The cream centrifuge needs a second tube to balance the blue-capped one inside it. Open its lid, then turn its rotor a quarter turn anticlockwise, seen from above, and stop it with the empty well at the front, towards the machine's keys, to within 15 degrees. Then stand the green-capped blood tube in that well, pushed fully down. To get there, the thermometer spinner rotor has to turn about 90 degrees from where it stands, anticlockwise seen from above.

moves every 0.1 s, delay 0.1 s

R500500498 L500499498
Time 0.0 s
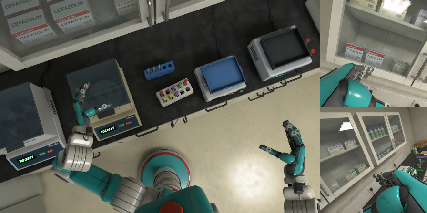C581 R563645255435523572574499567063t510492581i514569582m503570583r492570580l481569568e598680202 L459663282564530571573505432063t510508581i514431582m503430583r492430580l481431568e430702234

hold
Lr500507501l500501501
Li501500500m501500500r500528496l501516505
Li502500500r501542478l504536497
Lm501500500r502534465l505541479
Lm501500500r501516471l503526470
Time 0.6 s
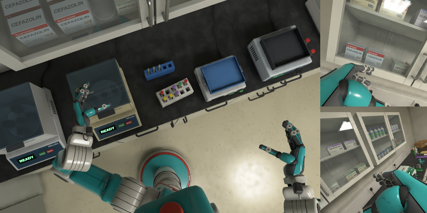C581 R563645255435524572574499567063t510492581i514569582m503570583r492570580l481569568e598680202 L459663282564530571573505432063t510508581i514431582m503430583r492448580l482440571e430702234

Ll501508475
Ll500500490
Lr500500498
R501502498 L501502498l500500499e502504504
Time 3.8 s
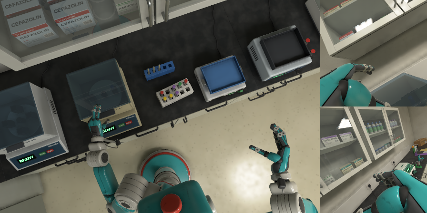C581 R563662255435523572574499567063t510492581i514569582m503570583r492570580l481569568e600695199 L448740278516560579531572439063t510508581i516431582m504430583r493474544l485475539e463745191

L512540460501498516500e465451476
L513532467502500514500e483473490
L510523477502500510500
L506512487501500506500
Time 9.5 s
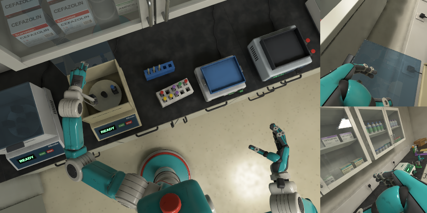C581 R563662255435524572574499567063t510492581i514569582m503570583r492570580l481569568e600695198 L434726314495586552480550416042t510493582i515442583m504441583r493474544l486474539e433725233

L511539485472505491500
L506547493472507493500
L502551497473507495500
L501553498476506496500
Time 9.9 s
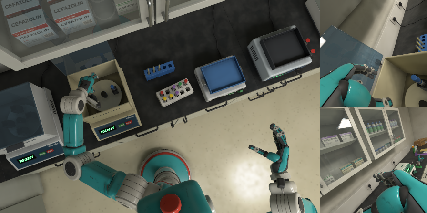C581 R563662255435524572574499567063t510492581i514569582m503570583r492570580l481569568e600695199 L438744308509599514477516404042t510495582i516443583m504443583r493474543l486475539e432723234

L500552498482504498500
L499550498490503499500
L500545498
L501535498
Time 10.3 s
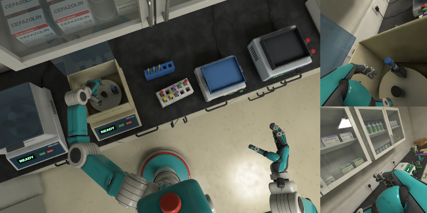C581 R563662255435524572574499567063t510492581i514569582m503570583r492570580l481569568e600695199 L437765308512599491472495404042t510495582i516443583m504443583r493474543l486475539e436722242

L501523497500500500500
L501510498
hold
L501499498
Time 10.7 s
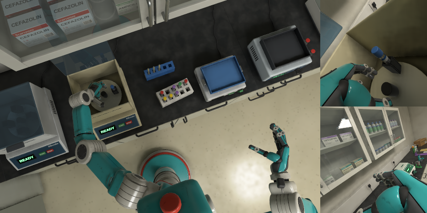C581 R563662255435524572574499567063t510492581i514569582m503570583r492570580l481569568e600695198 L438774308512599491472495404042t510495582i516443583m504443583r493474543l486475539e440727245

hold
hold
L500508498t500496500i500504500m500506500
L500517498t500490500i500510500m500512500
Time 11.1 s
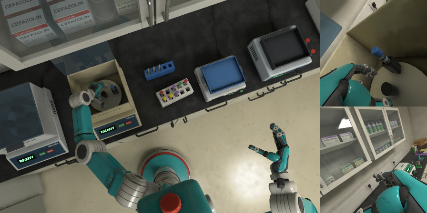C581 R563662255435524572574499567063t510492581i514569582m503570583r492570580l481569568e600695198 L438774308512599491472495404042t510495582i516443583m504443583r493474543l486475539e440727244

L500520499t500489500i500511500m500512500
L501517498500500501500t500489500i500511500m500506500
L501510498t500495500m500505500
L501503498t500498499i500503499m500502499
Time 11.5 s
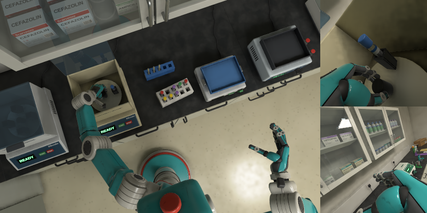C581 R563662255435524572574499567063t510492581i514569582m503570583r492570580l481569568e600695199 L437782308512599491472495404020t510485583i516455583m504454583r493474543l486475539e445729248

Lt501490497i499504498m500506498l500500499
L500500498500498500500t501483494i498507497m500508496r500500498l500500498
L500500498500489500500t502481493i498508497m500509496
L500499497500478500500t502481493i499509497m499510496
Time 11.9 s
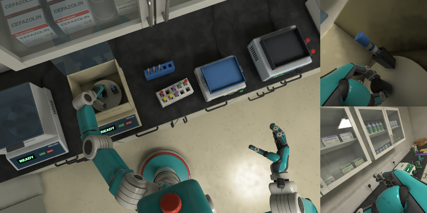C581 R563662255435524572574499567063t510492581i514569582m503570583r492570580l481569568e600695199 L437782308512599491474495404018t510484582i516456582m504455582r493474542l486474538e445729248

L500499497500473500500t501480493i499510497r500500498l501500498
L500499497500472500500i499511497m499511496
L501499497500471500500t501480493r500500498
L501499498501471500500i498511497m500512496r500500498l500500498
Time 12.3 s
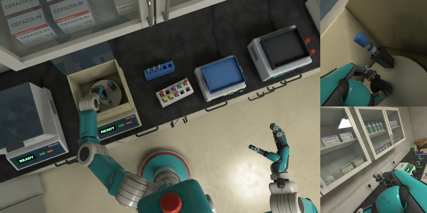C581 R563662255435524572574499567063t510492581i514569582m503570583r492570580l481569568e600695198 L437782308514599495506494400017t510483582i516456582m504455582r493474540l486474536e441731241

L501499498501471500500
L501499497500471500500
L500499497500471500500
L500499498500471500500
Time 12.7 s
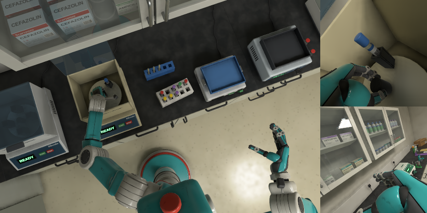C581 R563662255435524572574499567063t510492581i514569582m503570583r492570580l481569568e600695199 L438782308514599502550495414017t510482582i517456583m504455583r493474539l486474534e441733239

L501499498501471500500
L501499497501471499500t501482493r500499499l500499500
L501499497500471499500
L501499497500471500500
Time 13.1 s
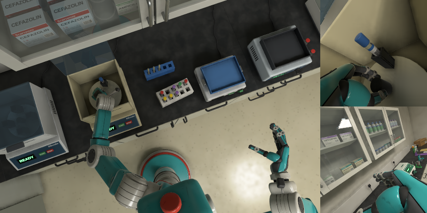C581 R563662255435524572574499567063t510492581i514569582m503570583r492570580l481569568e600695198 L437782308512599509580495441017t510482582i516456583m504455583r493473538l486474534e446737240

L501499497500472500500t501483494i498510497m500511496r500499499
L501499497500476500500
L501499498500485500500
L501499498
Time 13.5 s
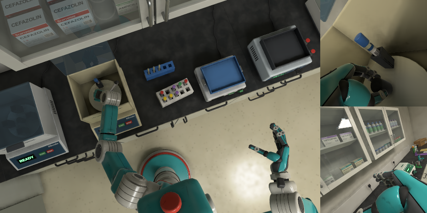C581 R563662255435524572574499567063t510492581i514569582m503570583r492570580l481569568e600695198 L437782308508599512596496474017t511483582i516456583m504455583r493472537l486473534e453739244

Lt500484495m500510496r500499500l500499499
Li498509497
Lt499484495
hold
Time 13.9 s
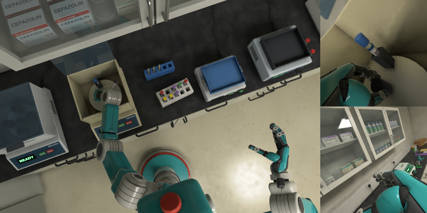C581 R563662255435524572574499567063t510492581i514569582m503570583r492570580l481569568e600695198 L437782308507599513597496476017t511483582i516456583m504455583r494472537l486473534e454739245

Lt499492498i499505499m500505498
Lt501500500i501500500m500500501
Lt501502500i500498500m500498500
Lt500504500i500496500m500496500
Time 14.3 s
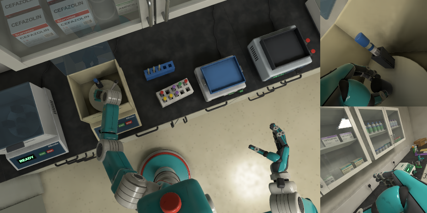C581 R563662255435524572574499567063t510492581i514569582m503570583r492570580l481569568e600695198 L437782308508599513597496476019t511484582i517455583m504454583r494471537l486473533e454739245

Lt499507500i500493500m500493499r500500501l500500501
Lt499505500i499493499r500502502l500501502
Li499496500m500498500r500501502l500501504
Li499500500r500502503l500501502
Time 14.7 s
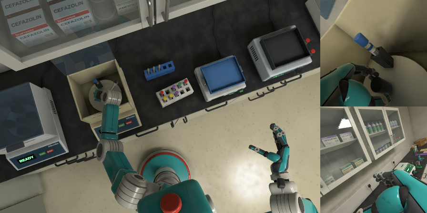C581 R563662255435524572574499567063t510492581i514569582m503570583r492570580l481569568e600695198 L438782308508599512597495476032t511490582i516448583m504448583r494473539l485473535e454739245

L500491498r500501504
L500478498500500499500l501501502
L500464498499500500500r500500503l501500503
L501454499499501501500
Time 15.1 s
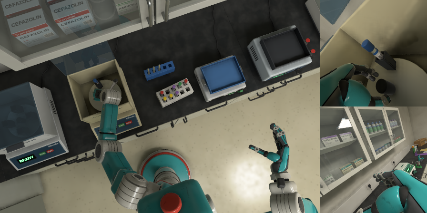C581 R563662255435524572574499567063t510492581i514569582m503570583r492570580l481569568e600695199 L438777308508599512597495476032t510490582i516449583m504449583r494474543l486474537e453739244

L503448500498505504500l500500501
L507446501496511509500
L516449502497516513500
L527455502499520515500e495487509
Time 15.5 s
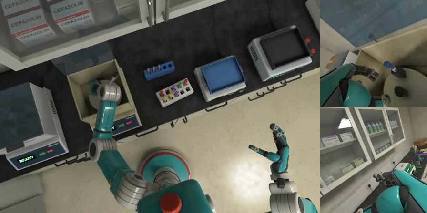C581 R563662255435524572574499567063t510492581i514569582m503570583r492570580l481569568e600695199 L439756308500600508594502466032t510490582i516449583m504449583r494474544l486474539e449734246

L539468501503523515500
L548484499507524514500
L555495499510525512500
L557500500511525510500
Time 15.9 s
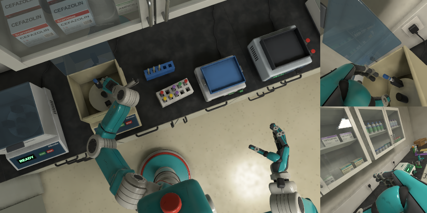C581 R563662255435524572574499567063t510492581i514569582m503570583r492570580l481569568e600695199 L456745309483597517575524439032t510490582i516449583m504449583r494474544l486474539e448732249

L557502501509525509500
L556504503506525507500
L555506505501524504500
L554509508496524502500
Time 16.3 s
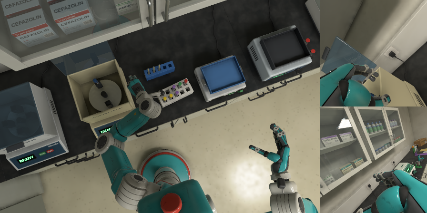C581 R563662255435524572574499567063t510492581i514569582m503570583r492570580l481569568e600695199 L479746311481592534546539420032t510490582i516449583m504449583r494474544l486474539e454736250

L554511511491523500500
L552513513487522498500e531495518
L551514515484522496500
L550515516482522496500
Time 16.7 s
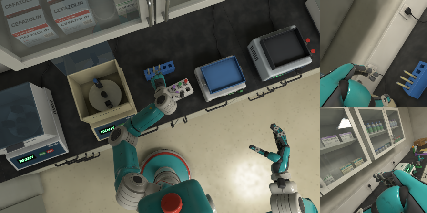C581 R563662255435524572574499567063t510492581i514569582m503570583r492570580l481569568e600695199 L502751316491596525518526405032t510490582i516449583m504449583r494474544l486474539e466736255

L548518515482520496500
L543523513484518496500
L531526509488513497500
L515527503494506498500
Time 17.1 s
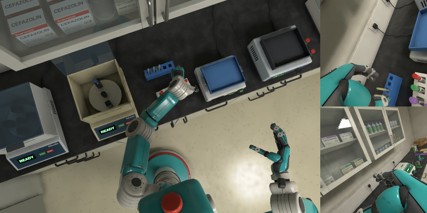C581 R563662255435523572574499567063t510492581i514569582m503570583r492570580l481569568e600695198 L521760321499600503491503400032t510490582i516449583m504449583r494474544l486474539e482731261

L502522499
L498511497
hold
L498500498
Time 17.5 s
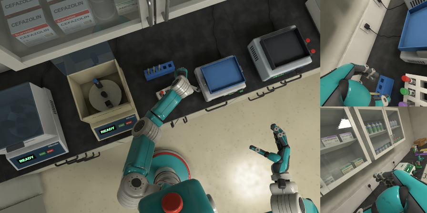C581 R563662255435523572574499567063t510492581i514569582m503570583r492570580l481569568e600695198 L524767322500600500488500401032t510490582i516449583m504449583r494474544l486474539e487730261

hold
R499500499
R499505499e500506500 L499504499e505504500
R499513499e501514500 L499513499e507515498
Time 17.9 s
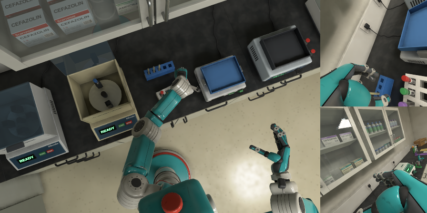C581 R563662255435523572574499567063t510492581i514569582m503570583r492570580l481569568e600695198 L524767322500600500488500401032t510490582i516449583m504449583r494474544l486474539e487730261

R499521499e501521500 L498521498e508524497
R499524499e501524500 L499524498e508526497
R498523499e501523501 L499522498500501500500e508525498
R498517499e500519503 L499516498e507522498
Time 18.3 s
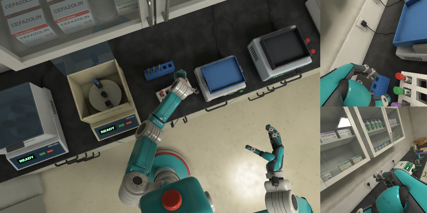C581 R563671255435523572574499567063t510492581i514569582m503570583r492570580l481569568e600702198 L524776322500600500488500401032t510490582i516449583m504449583r494474544l486474539e489739260

R498508498e500511503 L498507498e506512499
Le505503500
hold
hold
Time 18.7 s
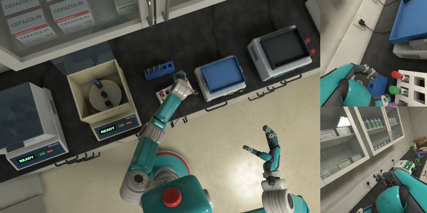C581 R563674255435523572574499567063t510492581i514569582m503570583r492570580l481569568e600707198 L524779322500600500488500401032t510490582i516449583m504449583r494474544l486474539e491745259

hold
L498509498t500496500i500503500m500503500
L497518497500499500500t500495499m500503499
L497522497t500496500m500503500
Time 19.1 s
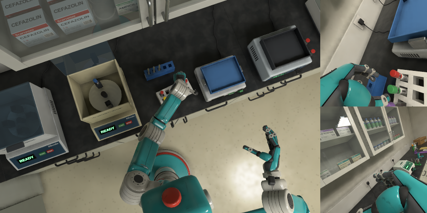C581 R563675255435523572574499567063t510492581i514569582m503570583r492570580l481569568e600707198 L523782322500600500488500401029t510489582i516450583m504450583r494474544l486474539e491745258

L498522497t500494499i500504499m500503499
L498519498t499501500i500501499m500499500
L498516498t499501500m500500501
L499509498i500499501m500499501
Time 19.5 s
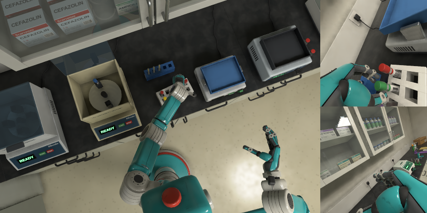C581 R563675255435523572574499567063t510492581i514569582m503570583r492570580l481569568e600707198 L523791321500600499489499401022t510485582i516453582m504452582r494474544l486474539e493746258

Li500499501
hold
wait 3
L497498498
L496498498
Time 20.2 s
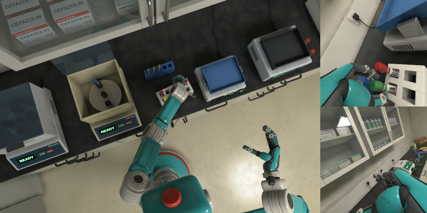C581 R563675255435523572574499567063t510492581i514569582m503570583r492570580l481569568e600707198 L523792321500600500489500401024t510486582i516452583m504452583r494474544l486474539e494745258

hold
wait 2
R499499499 Lt501494500i498503500m498505500
Lt501493500m498504500
Lt501493500i499503500m499504500
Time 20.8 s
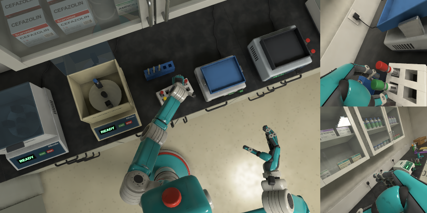C581 R563674255435523572574499567063t510492581i514569582m503570583r492570580l481569568e600707198 L523792322500600500489500401023t510485582i515453583m504453583r494474544l486474539e493745258

Lt500495500i500503500m500505499
Li500503500m500505499
Li500503500
Lt500498500i500503500m500502500
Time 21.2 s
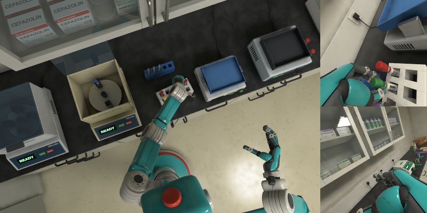C581 R563674255435523572574499567063t510492581i514569582m503570583r492570580l481569568e600707198 L523792322500600500489500401011t510478582i514456583m503459583r494474544l486474539e493745258

Lt500496500i500503500
Lt500494500i500503500
Lt500493499i499504500
Lt501492498
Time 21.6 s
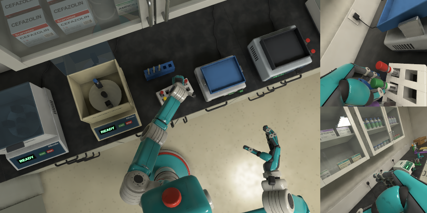C581 R563674255435523572574499567063t510492581i514569582m503570583r492570580l481569568e600707198 L523792322500600500489500401009t510478583i514457584m503460583r494474544l486474539e493745258

Lt501494498i499505499
Lt500497499
L498492497
L498478497
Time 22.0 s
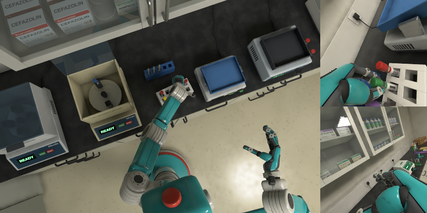C581 R563674255435523572574499567063t510492581i514569582m503570583r492570580l481569568e600707198 L523792322500600500489500401008t510477583i514457584m503460583r494474544l486474539e493745258

L499466497501501500500
L499458497
L499451497e494492508
L498445498e494485513
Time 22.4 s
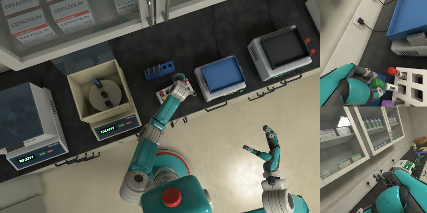C581 R563674255435523572574499567063t510492581i514569582m503570583r492570580l481569568e600707198 L523780321500600500488500401009t509477583i514457584m503460583r494474544l486474539e490747258

L492443497e492484514
L482445494500501500500
L470451490500502500500
L459459487500502500500
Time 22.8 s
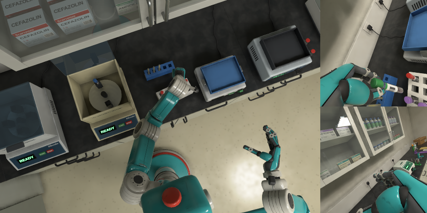C581 R563674255435523572574499567063t510492581i514569582m503570583r492570580l481569568e600707198 L520758320500600500487500401009t509477583i514458584m503460583r494474544l486474539e486742262

L452466485500503500500
L450469485500503500500
L449470485500503500500
L450470485499503500500
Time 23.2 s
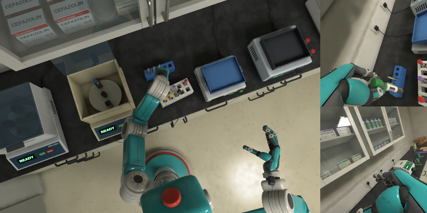C581 R563674255435523572574499567063t510492581i514569582m503570583r492570580l481569568e600707198 L504744316500600501484501401009t509477583i514458584m503460583r494474544l486474539e474741263

L449472485499503500500e463484498
L448475485499503500500e455479494
L445481484497504499500e451478487
L443488484495505498500e452478480
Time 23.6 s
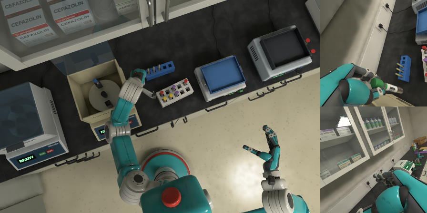C581 R563674255435523572574499567063t510492581i514569582m503570583r492570580l481569568e600707198 L481731309500600500479500402009t509477583i514458584m503460583r494474544l486474539e458735262

L443495485493506497500e456478475
L443500485492506496500e464479474
L447509487491505496500e475485478
L454522490490504495500e488498485
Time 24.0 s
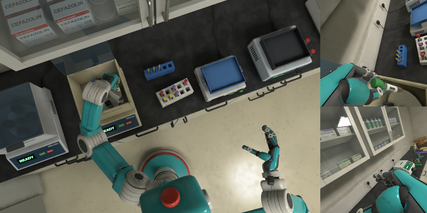C581 R563674255435524572574499567063t510492581i514569582m503570583r492570580l481569568e600707198 L457728304504599491471492405009t509477583i514458584m503460583r494474544l486474539e439727252

L466535494490503494500e497508492
L478545498491501494500
L487546500492500495500
L492538500493500496500
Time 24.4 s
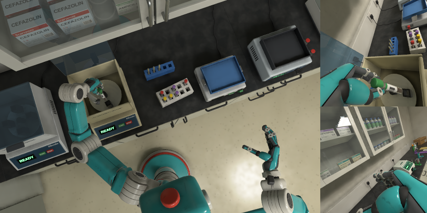C581 R563674255435524572574499567063t510492581i514569582m503570583r492570580l481569568e600707198 L442741302512597477466482408009t509477583i514458584m503460583r494474544l486474539e436728248

L496525499496500497500
L499511498
hold
L501499498
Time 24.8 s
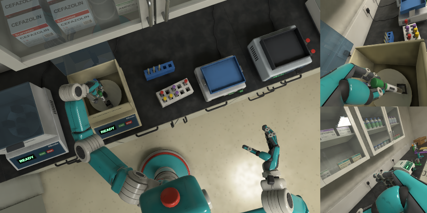C581 R563674255435524572574499567063t510492581i514569582m503570583r492570580l481569568e600707198 L440753302516594471465478409009t509477583i514458584m503460583r494474544l486474539e438731248

hold
L501500498499500499500
L500502499498499496500
L500504500498498493500
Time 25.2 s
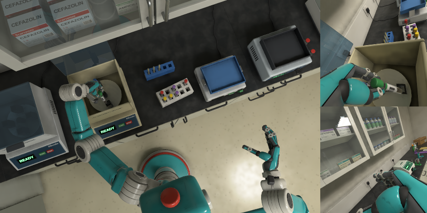C581 R563674255435524572574499567063t510492581i514569582m503570583r492570580l481569568e600707198 L440753302517594470465477409009t509477583i514458584m503460583r494474544l486474539e438731248

L500505499499498494500
L501504498
L500503498
L500502499
